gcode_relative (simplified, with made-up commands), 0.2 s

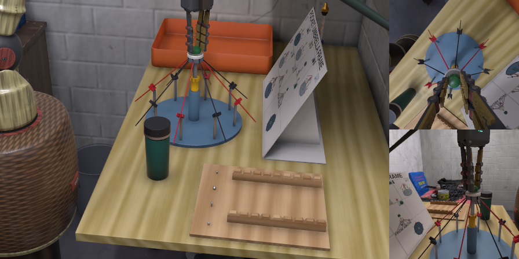R 478 421 1130, -1 0 -100, 70 71 0, 27. Camera 651 -1213 1831, -9 85 -52, 99 12 2

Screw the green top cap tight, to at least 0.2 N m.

G91 G1 X0.0 Y0.0 Z0.0 A-0.1 B0.1 C-25.6 S21.6
